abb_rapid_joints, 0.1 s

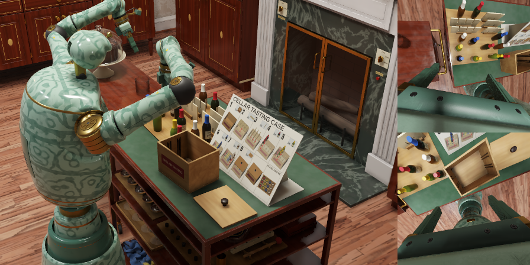R joints 125 15 -88 98 -103 116 -134, 412 -9 1121, 0 0 -100, 0 -100 0, 110. L joints 37 101 -4 99 151 -111 41, 410 488 1147, 31 -23 -92, -14 -97 20, 110. Torso joints 285. Base. Camera -160 -1760 2072, 31 80 -51, 93 -37 0
T_ROB_R: MoveAbsJ [124.5,14.6,-88.3,98.1,-103.2,115.5,-133.6], vmax, fine, tool0;
T_ROB_R: g_MoveTo 110.0;
T_ROB_L: MoveAbsJ [37.1,101.2,-4.5,99.2,150.7,-110.7,40.6], vmax, fine, tool0;
T_ROB_L: g_MoveTo 110.0;
Set_torso [285.3];
Set_base [0.0,0.0,0.0];

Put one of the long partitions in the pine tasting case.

T_ROB_R: MoveAbsJ [124.3,14.7,-88.4,98.2,-103.3,115.4,-133.6], vmax, fine, tool0;
T_ROB_L: MoveAbsJ [44.1,89.4,-11.4,88.6,143.5,-113.2,27.7], vmax, fine, tool0;
Set_torso [286.4];
